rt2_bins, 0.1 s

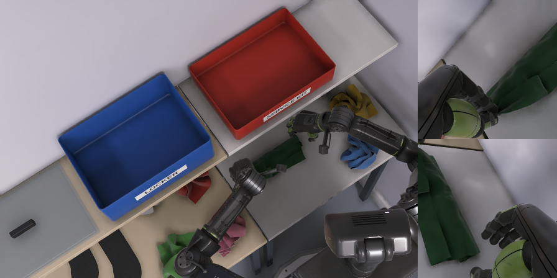R 483 -199 82, 1 0 -100, 82 57 0, 41, tips 15 18 125, 21 75 125, 4 75 125, -13 76 122, -28 78 109. L 466 30 67, -14 3 -99, -97 21 14, 0, tips 14 -41 125, 20 -52 126, 5 -45 124, -12 -47 122, -27 -49 109. Base. Camera -57 321 1932, 36 -13 -92, -55 -83 -10

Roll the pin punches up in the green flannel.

0 128 128 128 128 128 128 146 128 128 128 128 128 128 128 128 128 128 128 128 128 128 128 128 128 128 128 128 129 255 128 128 128 128 128 128 128 128 128 128 128 128 128 128 128 128 128 128
